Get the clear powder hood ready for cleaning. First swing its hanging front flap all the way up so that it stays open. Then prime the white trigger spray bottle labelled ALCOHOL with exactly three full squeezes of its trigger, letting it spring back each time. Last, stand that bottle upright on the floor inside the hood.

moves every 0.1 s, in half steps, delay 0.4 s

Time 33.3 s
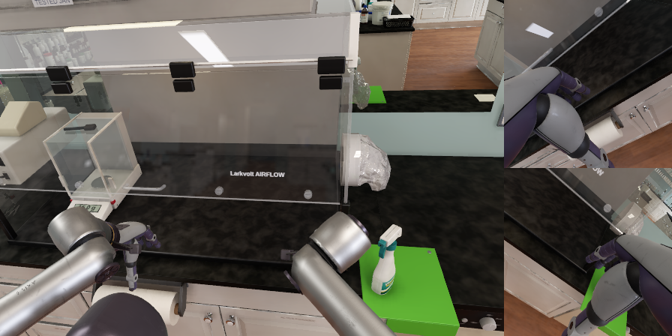C534 R525653378499600500513500599106t516488636i528615637m505616638r482616634 L421654391499600499487499401106t517512636i528385637m505384638r482384634

hold
R514504500502506503500t500505501i500495501m500495500r500495500 L498506504502502496500
R538512496508514509500 L493516512508508490500
R559518495513520513500t500504501i499494500m500495500r500495500 L489526519515512486500
R572520496514524515500t500502500i501500500m500499500r500496500 L488532525520514482500
R576522496515528516500t500511502i500496501m500497500 L489536531521514481500
R576524496517530515500t500502500i500499500 L490540535523512480500
R574524497517530515500t500507501i500495500m500497500 L492538539526510481500
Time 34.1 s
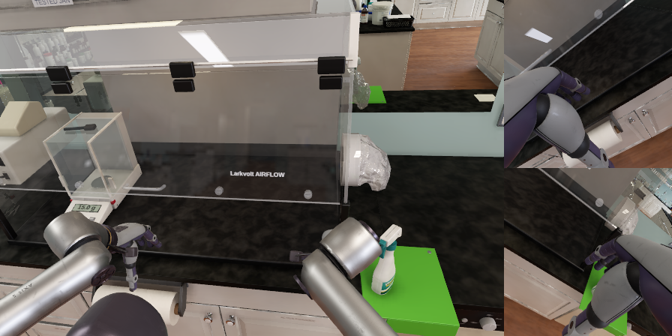C534 R532655377493600505522496597101t517493637i528609638m506611638r483611634 L420657394506600505481506402106t517512636i528385637m505384638r482384634

R575524498517530515500t500515501i499490501m500495500 L493538540528510481500
R572524501517530515500t500500499i500501500m500499500 L497538543531508485500
R570524502518530517500t500492498m500501500 L497538547531506485500
R570524502518530517500 L503534548529504486500
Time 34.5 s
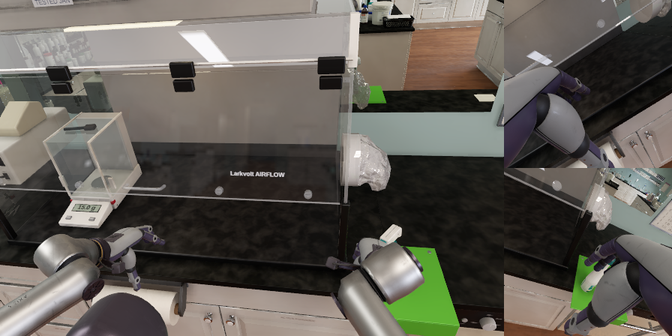C534 R549660377484597520543489589092t517498638i528606639m506608638r483608634 L419665402522596520474525407106t517512636i528385637m506384638r482384634

R569524503518528517500i500502499 L501532552530502487500
R567526507521526517500t500498500 L500530555533500488500
R563526509522524519500 L503528555533498488500
R558524512521520522500 L507524555532496491500
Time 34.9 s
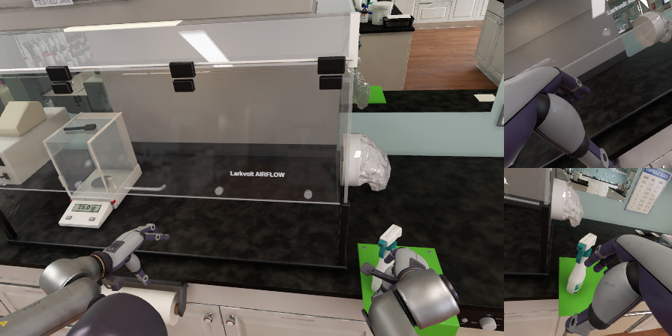C534 R564665378477590536563486576093t517497637i528607639m505607638r483608634 L420673413534586538474548416106t517512636i528385637m505384638r482384634

R556522513523518523500 L508522557532494491500
R549522513524514525500 L510518556531494492500
R540520514525510527500 L510516556532492494500
R534518516523506528500 L510514556533490495500
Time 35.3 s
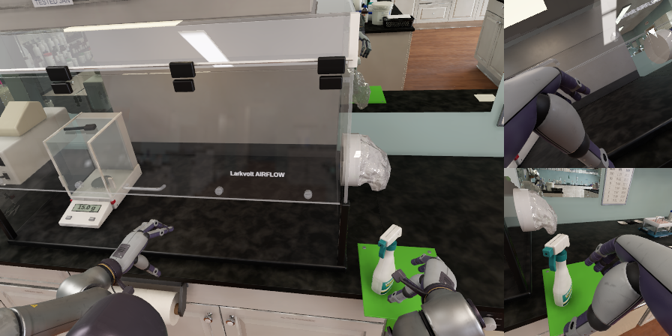C534 R577670381472579554578486561095t516495637i528607638m506608638r483608634 L420679425540571558480569430106t517512636i528385637m505384638r482384634

R526516519524504530500 L510512556533488495500
R519514521524502530500 L512508554531488496500
R510514522524498530500 L511506553531488496500
R504512524523496531500 L510504551531486496500
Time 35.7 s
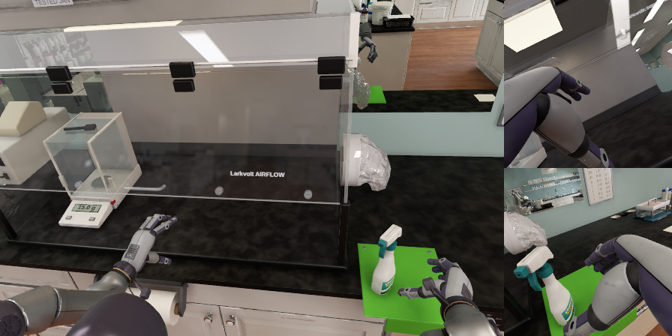C534 R586674385462562569585493553095t516495637i528607638m506608638r483608634 L422681438539553575487584448106t517512636i528385637m506384638r482384634

R501510523520494530500 L508504549531486496500
R496510524520492530500 L507502548528486496500
R492510524520490530500 L505500544528486496500
R491508523518488527500 L505498537527486497500
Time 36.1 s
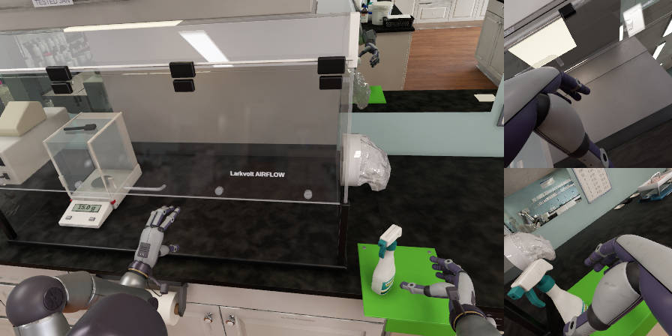C534 R588676391450538578585503553095t516495637i528607638m505608638r483608634 L424682451532532589494594468106t517512636i528385637m505384638r482384634

R490508521516488525500 L505500533522486497500
R488504518513490520500 L506498532518490498500
R491504515511492517500 L507496536516494499500
R492502510508494512500 L504496528512496500500
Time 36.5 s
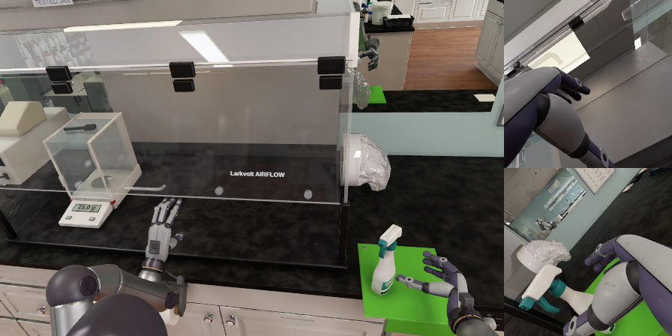C534 R586677396438515577579513561095t516495637i528607638m505608638r483608634 L425681460523512597498599488106t517512636i528385637m505384638r482384634

L500498512
hold
hold
L500478500
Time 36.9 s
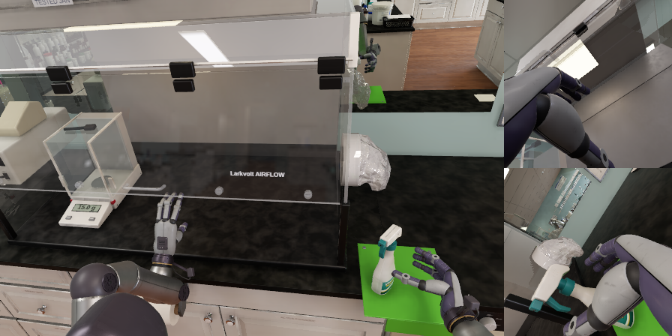C534 R584678399432500574573517567095t516495637i528607638m506608638r483608634 L426680468517500598500600500106t517512636i528385637m505384638r482384634

L499456498
L496444483
L494440466
L490436442
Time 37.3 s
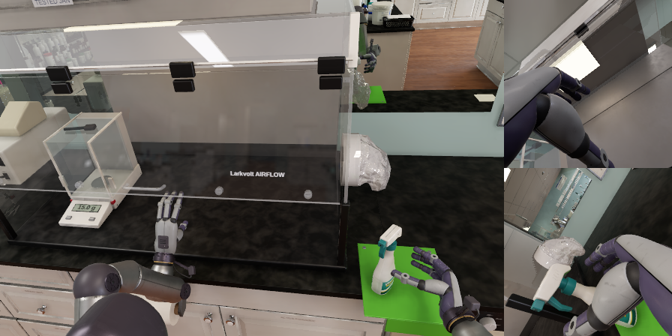C534 R584677399432500574572517567095t516495637i528607638m506608638r483608634 L426678468517500599500600500106t517512636i528385637m505384638r482384634

L486420416
L484410406507500500500
R502500499 L483406408m500477495r500497499
L485408414m500475494r499495498
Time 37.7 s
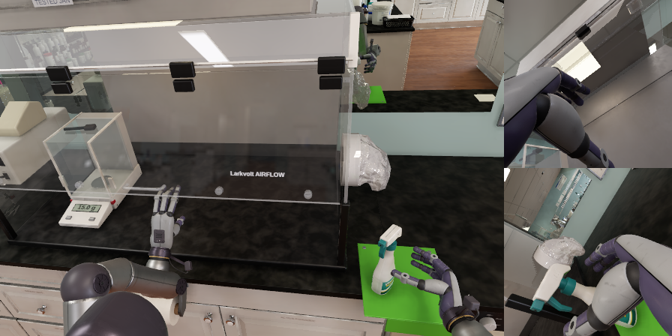C534 R584678399432500574572517567095t516495637i528607638m505608638r483608634 L425671462518503598500600497102t517512636i528385637m505402642r482385634

L483418413m500477494
L486416416m500476492
L486414421496502505500m500478492
L487408425498502504500r500501500
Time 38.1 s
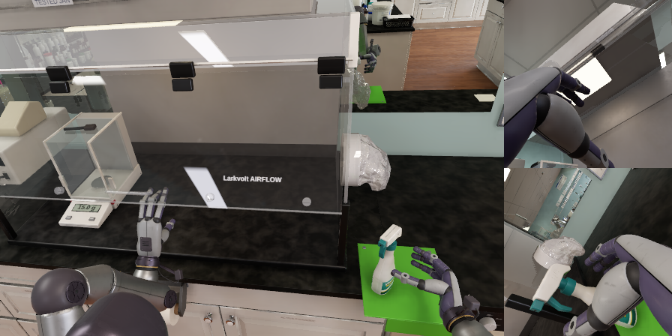C534 R584678399432500573572517567095t516495637i528607638m506608638r483608634 L422657444517497598502600503106t517512636i528385637m506394640r482384634

L486404428
L488398431
L488394434
L489392443499502503500
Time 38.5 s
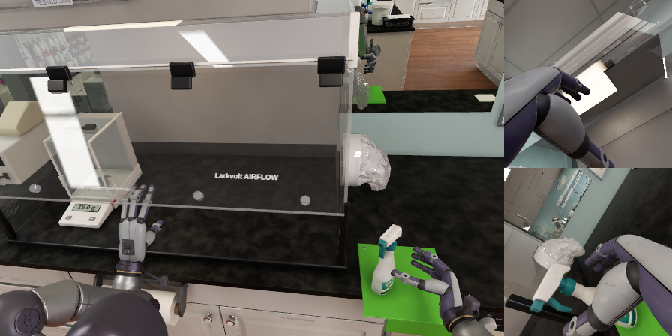C534 R584678399432500573572517567095t516495637i528607638m506608638r483608634 L419642429519498598501600502106t517512636i528385637m506383638r482383633

L489388450502502503500
L489386457
L491382461504500502500
L491380465507502503500m500486494
